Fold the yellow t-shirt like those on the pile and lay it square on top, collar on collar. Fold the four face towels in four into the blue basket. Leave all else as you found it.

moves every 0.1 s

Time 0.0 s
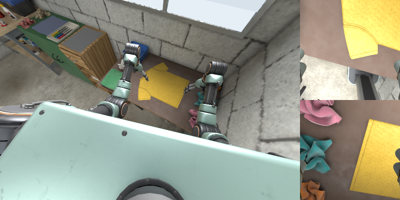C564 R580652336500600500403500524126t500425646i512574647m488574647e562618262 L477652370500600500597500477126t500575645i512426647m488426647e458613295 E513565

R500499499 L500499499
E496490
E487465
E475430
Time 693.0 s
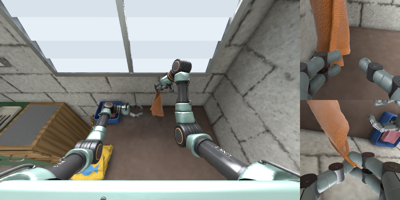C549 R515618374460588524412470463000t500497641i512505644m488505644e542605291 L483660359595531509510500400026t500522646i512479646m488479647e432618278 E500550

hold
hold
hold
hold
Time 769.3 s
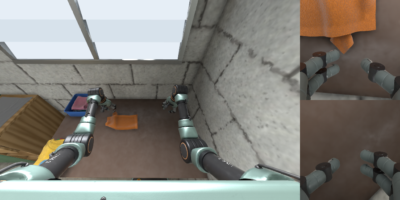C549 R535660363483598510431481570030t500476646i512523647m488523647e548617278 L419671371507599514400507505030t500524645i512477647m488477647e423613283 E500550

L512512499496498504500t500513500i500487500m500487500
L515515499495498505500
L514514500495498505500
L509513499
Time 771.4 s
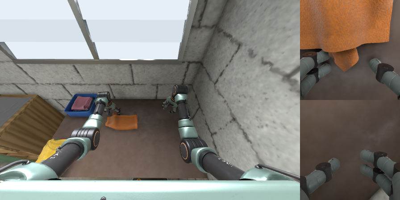C549 R535660363483598510431481570030t500476646i512523647m488523647e548617278 L421685371500600507400500501056t500537645i512464647m488464647e429610289 E500550

L494499498
L494499498
L495499498
L495498499
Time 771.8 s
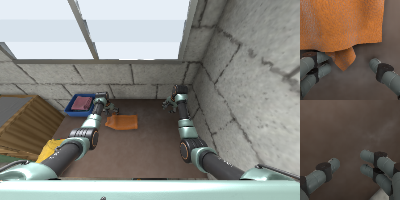C549 R535660363483598510431481570030t500476646i512523647m488523647e548617278 L418685371500600507400500501056t500537645i512464647m488464647e428609289 E500550

L494498499
L494498499
L494499498
L494499498
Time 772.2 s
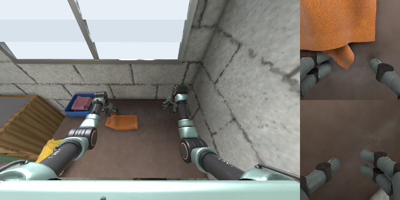C549 R535660363483598510431481570030t500476646i512523647m488523647e548617278 L416685371500600507400500501056t500537645i512464647m488464647e426609289 E500550

L495499498
hold
hold
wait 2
L501499499500499500500t500498500i500502500m500502500
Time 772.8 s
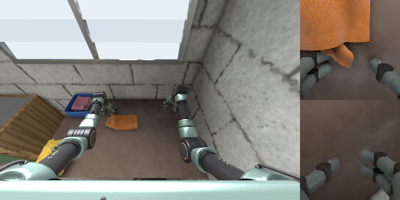C549 R535660363483598510431481570030t500476646i512523647m488523647e548617278 L414685371500600507400500501056t500537645i512464647m488464647e425609289 E500550

L502499498t500496500i500504500m500503500
L502498498500498500500t500497500
L501499498500497500500t500493499i500506499m500506499
L501499498t500483496i500514497m500514497
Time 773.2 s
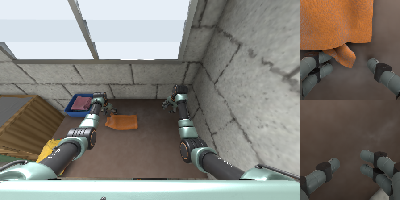C549 R535660363483598510431481570030t500476646i512523647m488523647e548617278 L415685371500600507400500498049t500533645i512467647m488467646e426609289 E500550

L501499498500498500500t500496500i500505500m500505500
L502499498500498500500t500499500i500502500
L501498498500497500500t500496500i500505500m500504500
L501498498500497500500t500500501i500501500m500500501
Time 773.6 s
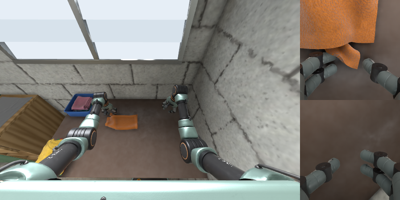C549 R535660363483598510431481570030t500476646i512523647m488523647e548617278 L415685370500600507400500494036t500526644i512474646m488474646e426609289 E500550

L501499498t500493499i500506499m500505499
L502499498500498500500t500500501i500501501m500500501
L501499498500497500500t500490497i500508498m500508498
L501498498t500481493i500516495m500516495
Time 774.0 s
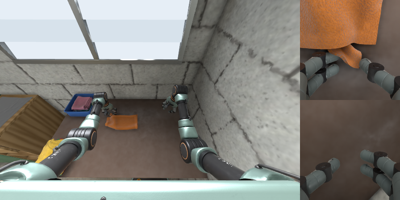C549 R535660363483598510431481570030t500476646i512523647m488523647e548617278 L415685370499600507400500491027t500521644i512478646m488477646e426609289 E500550

L501499498500498501500t500473487i500523491m500523491
L501499498500498501500t500478489i500520493m500520493
L501499498501497500500t500487495i500513496m500512497
L501498498501497500500t500490497i500511497m500509498
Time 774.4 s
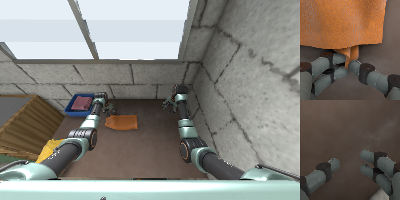C549 R535660363483598510431481570030t500476646i512523647m488523647e548617278 L416685370499600507401499487000t500507639i512489643m488491642e426610288 E500550

L501499498500498500500i500512496m500509497
L501499498500498500500t500489496m500510497
L501499498500498500500t500488495i500514495m500512496
L502499498500497500500t500486493i500515494m500513495
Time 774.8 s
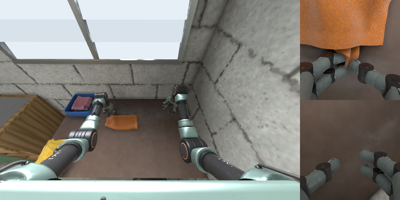C549 R535660363483598510431481570030t500476646i512523647m488523647e548617278 L416685369498600507401499484000t500506641i512489644m488490644e427610288 E500550

L502499498t500483490i500518492m500516492
L502499498500498500500t500481490i500519492m500517492
L501499498500498500500t500482490
L501499498500498500500t500484491m500512495
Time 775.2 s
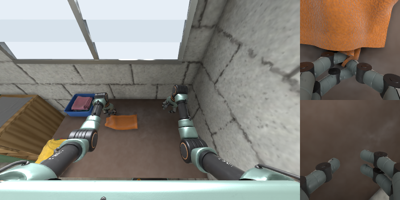C549 R535660363483598510431481570030t500476646i512523647m488523647e548617278 L416685369498600507402500481000t500503641i512489645m488500640e427610287 E500550

Lt500486492i500519492m500506498
Lt500488494i500517493m500504499
Lt500485492i500519492m500506498
Lt500480488i500523489m500510495
Lt500479487i500524488m500511494
Lm500512494
Li500525488
Lm500511494
hold
Lt500479486
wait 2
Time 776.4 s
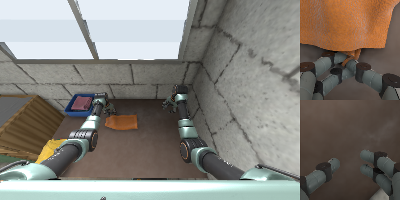C549 R535660363483598510431481570030t500476646i512523647m488523647e548617278 L417685369498600507402500480000t500503641i512489646m488501642e427610287 E500550

L498496499
L496493500
L495491500500500499500
L496491500
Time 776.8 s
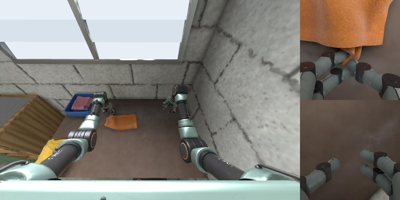C549 R535660363483598510431481570030t500476646i512523647m488523647e548617278 L415683369499600507402500480000t500503641i512489646m488501642e426610287 E500550

L496492500
L496492500501500499500
L493494499501500498500
L490496499500500498500
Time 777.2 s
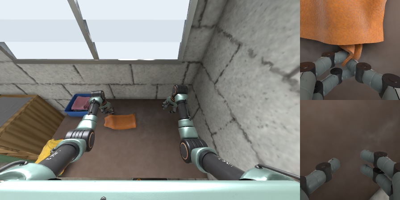C549 R535660363483598510431481570030t500476646i512523647m488523647e548617278 L412681370501600507402502480000t500503641i512489646m488501642e424610287 E500550

L489497499500501498500
L490497500500501498500
L489497499500500498500m500511493
L490496500500500498500
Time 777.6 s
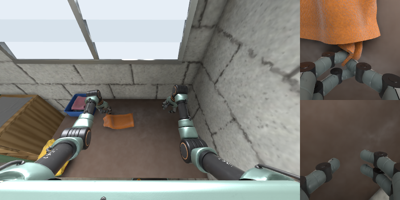C549 R535660363483598510431481570030t500476646i512523647m488523647e548617278 L408680370504600507402505480000t500503641i512489646m488502641e421608288 E500550

L495497499
L498498499m500511494
hold
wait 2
L501494499i500525487
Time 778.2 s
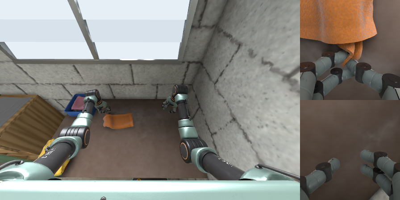C549 R535660363483598510431481570030t500476646i512523647m488523647e548617278 L407680370505600507402506481000t500503641i512489646m488502642e419607289 E500550

L502490499t500478486
L502487499500500499500
L502487499
L501487499
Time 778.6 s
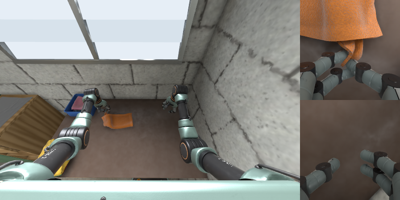C549 R535660363483598510431481570030t500476646i512523647m488523647e548617278 L407675371506600507402507481000t500503642i512489646m488502642e419607288 E500550

L502487500i500526487
L502487500
L503486500
L503487499
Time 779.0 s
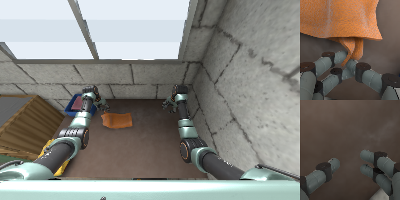C549 R535660363483598510431481570030t500476646i512523647m488523647e548617278 L408671371506600507402507480000t500503642i512489646m488502642e419607288 E500550

L503487500
L502487500
L502487500
L502491499
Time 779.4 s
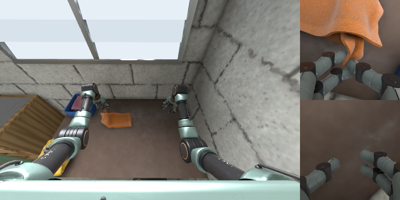C549 R535660363483598510431481570030t500476646i512523647m488523647e548617278 L409666371506600507402507481000t500503642i512489646m488502642e418607288 E500550

hold
hold
hold
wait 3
L499500499501493498500
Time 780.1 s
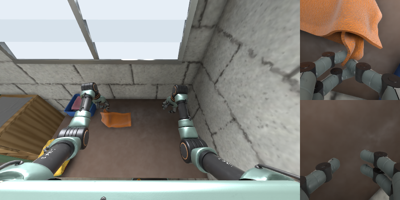C549 R535660363483598510431481570030t500476646i512523647m488523647e548617278 L409665371506600507402507481000t500503642i512489646m488502642e418607288 E500550

L497501500501487496500
L496501499501484495500
L496500499501484495500
L496501499501484495500
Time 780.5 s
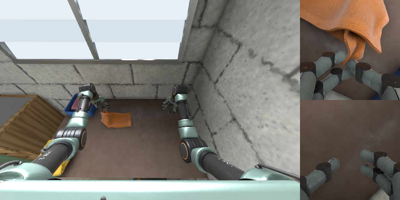C549 R535660363483598510431481570030t500476646i512523647m488523647e548617278 L408666372510599510409513461000t500503642i512489646m488501642e416607287 E500550

L497501500501484495500
L497501499501485495500m500512493
L497501499501485495500
L497501499501484495500
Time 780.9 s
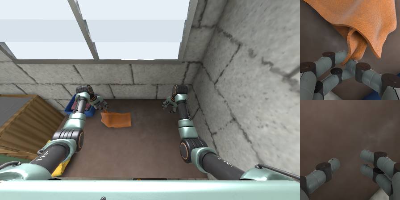C549 R535660363483598510431481570030t500476646i512523647m488523647e548617278 L406667372515598514421520442000t500503642i512490646m488502642e413607286 E500550

L497501499502484496500
L497501499502485497500
L498501498503486498500
L498501498503486498500
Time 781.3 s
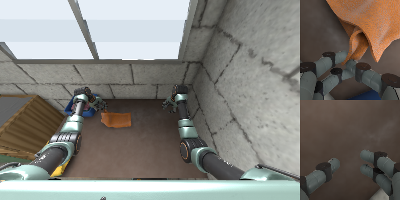C549 R535660363483598510431481570030t500476646i512523647m488523647e548617278 L405668372516597520437526427000t500503642i512490646m488502642e411609282 E500550

L498501498503486498500
L498501499503486499500
L498502498503486499500
L498501498503487499500
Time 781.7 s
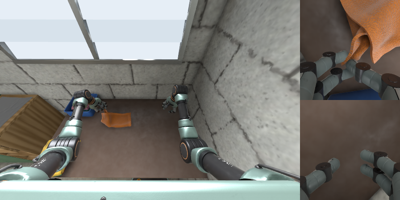C549 R535660363483598510431481570030t500476646i512523647m488523647e548617278 L403669372513595527454530417000t500503642i512490646m488502642e410612278 E500550

L498501498503487498500
L498501499503486498500
L498502498503486499500
L498501498503486499500
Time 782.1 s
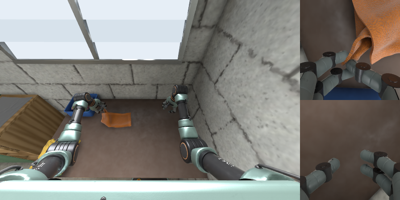C549 R535660363483598510431481570030t500476646i512523647m488523647e548617278 L402670372510594533471534411000t500503642i512490646m488502642e410614274 E500550

L499501499503487499500
L499500499502491499500
hold
hold
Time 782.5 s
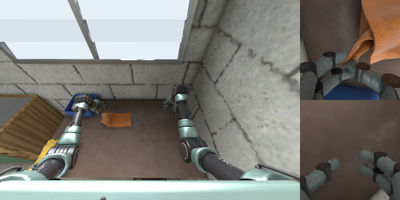C549 R535660363483598510431481570030t500476646i512523647m488523647e548617278 L401671372507593537484537409000t500503642i512490646m488502642e410615272 E500550

hold
L499499498504502499500
L498500497509504498500
L497501496511505498500
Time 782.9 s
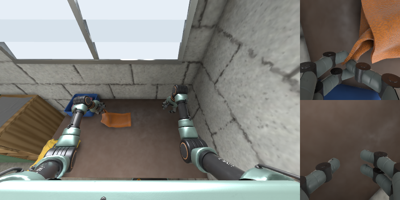C549 R535660363483598510431481570030t500476646i512523647m488523647e548617278 L401671372509590542482543411000t500503642i512490646m488502642e408616268 E500550

L497500496511505497500
L497500497511505497500
L497501497511505497500
L498501498511505498500
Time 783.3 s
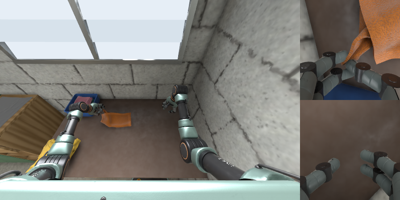C549 R535660363483598510431481570030t500476646i512523647m488523647e548617279 L400672372516582554478557421000t500503642i512490646m488502642e403616261 E500550

L498501497511505498500
L497501497511505497500
L496501496512504495500
L495501496512503495500
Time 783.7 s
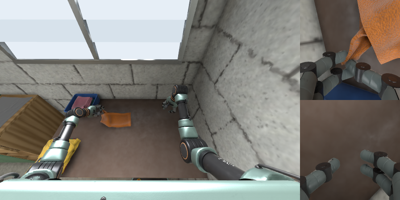C549 R535660363483598510431481570030t500476646i512523647m488523647e548617279 L398672371524572565476570432000t500503641i512490646m488501642e400616256 E500550

L495502495512503496500
L496502497513503496500
L496502496512503496500
L497500498
